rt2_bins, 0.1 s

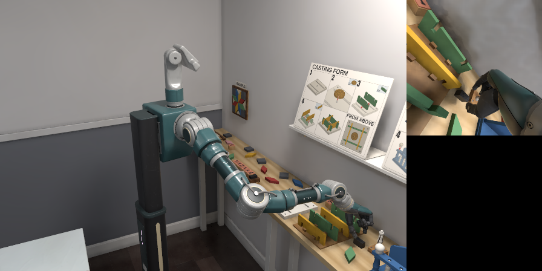R 497 -624 58, -2 -35 -94, 99 -12 2, 21, tips 15 21 124, 15 72 125, 6 43 74, -10 40 66, -21 39 60. Base. Camera -573 -1225 882, 49 79 -36, 84 -54 -2

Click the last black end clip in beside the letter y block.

0 128 128 128 128 128 128 196 128 128 128 128 128 128 128 128 128 128 128 128 128 128 128 128 128 128
